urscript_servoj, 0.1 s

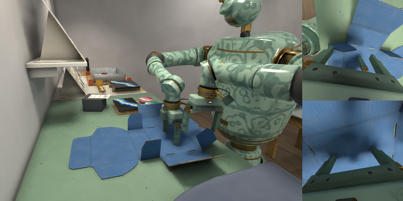R joints 99 10 -103 98 112 -91 120, 440 8 15, 0 0 -100, 7 100 0, 109. L joints 101 41 -92 133 115 -106 32, 390 134 95, 10 -1 -99, 99 -6 10, 110. Torso joints 240. Base. Camera 781 643 391, -35 -89 -30, -93 36 2
servoj([1.7206, 0.1809, -1.8052, 1.7088, 1.9516, -1.5967, 2.0909]) # right
rq_move(2) # right
servoj([1.7604, 0.7227, -1.6097, 2.3203, 2.0065, -1.8549, 0.5558]) # left
rq_move(0) # left
set_torso([0.240])
set_base([0.000, 0.000, 0.0000])

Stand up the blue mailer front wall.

servoj([1.7053, 0.1688, -1.8170, 1.6872, 1.9497, -1.5975, 2.0832]) # right
rq_move(0) # right
servoj([1.7560, 0.7256, -1.6078, 2.3203, 1.9853, -1.8548, 0.5545]) # left
set_base([0.000, 0.000, -0.0002])
